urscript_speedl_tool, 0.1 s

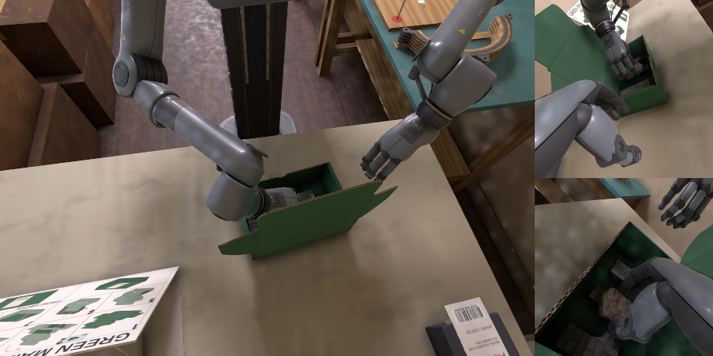R 32 685 264, 0 100 -1, 96 0 30, 40, tips 17 17 124, 26 74 124, 6 73 124, -15 70 121. L 260 593 354, 0 100 1, 80 0 60, 54, tips 17 -12 124, 27 -82 125, 6 -82 125, -16 -82 121. Base. Camera 1520, 1 89 46, 100 -1 0

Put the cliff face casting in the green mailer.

speedl(in_tool([0.000, 0.000, 0.000, 0.00, 0.00, 0.00]), a=5) # right
rq_move(185) # right
set_thumb([0.000, -0.090, 0.010]) # right
set_index([0.000, 0.040, 0.000]) # right
set_middle([0.000, 0.020, 0.000]) # right
set_ring([0.000, 0.000, 0.000]) # right
speedl(in_tool([0.000, 0.000, 0.000, 0.00, 0.00, 0.00]), a=5) # left
rq_move(111) # left
set_thumb([0.000, 0.000, 0.000]) # left
set_index([0.000, 0.000, 0.000]) # left
set_middle([0.000, 0.000, 0.000]) # left
set_ring([0.000, 0.000, 0.000]) # left
set_base([0.000, 0.000, 0.00])
